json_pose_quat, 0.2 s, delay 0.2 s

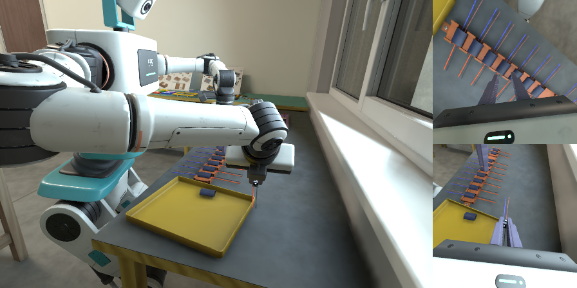R 457 -213 96, 13 69 -72, 98 -18 0, 10. L 380 113 54, 0 1 -100, -47 88 1, 36. Base. Camera 349 -743 378, 1 94 -34, 100 1 3
{"right": {"position": [0.457, -0.213, 0.096], "rotation": [0.240, -0.713, -0.592, -0.290], "gripper": 0.010}, "left": {"position": [0.380, 0.113, 0.054], "rotation": [0.001, -0.240, 0.971, 0.003], "gripper": 0.036}, "base": [0.000, 0.000, 0.000]}

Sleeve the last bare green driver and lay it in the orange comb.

{"right": {"position": [0.456, -0.211, 0.096], "rotation": [0.243, -0.709, -0.597, -0.286], "gripper": 0.007}, "left": {"position": [0.364, 0.027, 0.055], "rotation": [0.000, -0.595, 0.804, 0.002]}}
